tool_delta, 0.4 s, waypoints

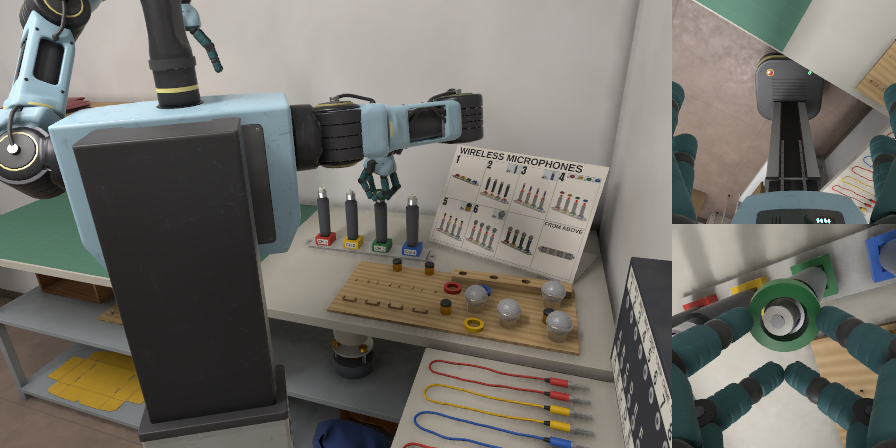R 83 477 1268, -11 96 24, 73 24 -63, 34, tips 18 -25 131, 19 26 131, -19 8 126, -19 -7 126. L -342 103 1158, 0 100 0, 99 0 14, 112, tips 19 66 131, 19 -66 131, -19 -66 131, -19 66 131. Base. Camera 1441, -3 40 91, 100 6 0

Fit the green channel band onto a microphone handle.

R503497501478490500485t500513496i500480494m500499499r500501499 L500500500500500500500 B500500500
